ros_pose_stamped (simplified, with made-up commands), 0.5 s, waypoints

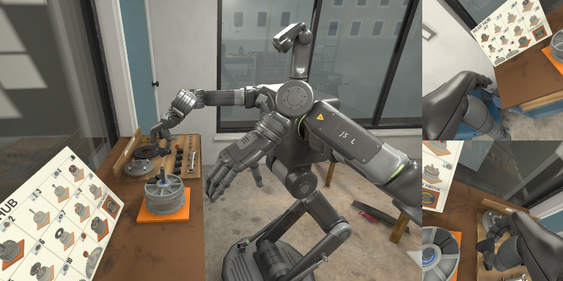R 510 -70 197, 0 0 -100, 80 -60 0, 23, tips 15 26 124, 24 65 126, 6 64 125, -10 42 56, -22 42 51. L 359 365 301, 0 0 -100, -100 0 0, 96, tips 15 12 123, 21 -106 124, 4 -106 125, -13 -107 122, -28 -104 102. Base. Camera 511 765 617, -21 -88 -43, -97 23 0
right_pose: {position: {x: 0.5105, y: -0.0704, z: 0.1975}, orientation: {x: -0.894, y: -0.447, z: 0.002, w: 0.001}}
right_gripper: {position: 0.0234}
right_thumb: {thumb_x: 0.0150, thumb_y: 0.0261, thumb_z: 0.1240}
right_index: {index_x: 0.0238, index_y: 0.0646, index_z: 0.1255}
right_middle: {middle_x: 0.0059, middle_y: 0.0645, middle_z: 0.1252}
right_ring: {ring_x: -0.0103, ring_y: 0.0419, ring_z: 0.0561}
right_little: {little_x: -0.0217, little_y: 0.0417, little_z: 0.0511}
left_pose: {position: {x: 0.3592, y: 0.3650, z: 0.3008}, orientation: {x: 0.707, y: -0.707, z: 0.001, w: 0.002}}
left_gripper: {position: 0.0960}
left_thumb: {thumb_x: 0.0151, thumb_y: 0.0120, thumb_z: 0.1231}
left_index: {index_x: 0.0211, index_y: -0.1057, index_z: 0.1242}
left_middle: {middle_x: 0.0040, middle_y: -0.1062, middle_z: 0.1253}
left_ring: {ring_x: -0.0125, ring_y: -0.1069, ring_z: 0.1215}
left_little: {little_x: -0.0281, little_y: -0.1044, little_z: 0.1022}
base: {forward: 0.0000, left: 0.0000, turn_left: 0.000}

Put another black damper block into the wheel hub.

right_pose: {position: {x: 0.4897, y: -0.0086, z: 0.1573}, orientation: {x: -0.953, y: -0.301, z: 0.000, w: 0.001}}
right_gripper: {position: 0.0085}
right_thumb: {thumb_x: 0.0160, thumb_y: 0.0390, thumb_z: 0.1209}
right_index: {index_x: 0.0226, index_y: 0.0581, index_z: 0.1237}
right_middle: {middle_x: 0.0059, middle_y: 0.0584, middle_z: 0.1230}
right_ring: {ring_x: -0.0106, ring_y: 0.0422, ring_z: 0.0559}
right_little: {little_x: -0.0210, little_y: 0.0408, little_z: 0.0517}
left_pose: {position: {x: 0.3583, y: 0.3648, z: 0.3010}, orientation: {x: 0.707, y: -0.707, z: 0.001, w: 0.002}}
base: {forward: 0.0001, left: -0.0001, turn_left: 0.000}
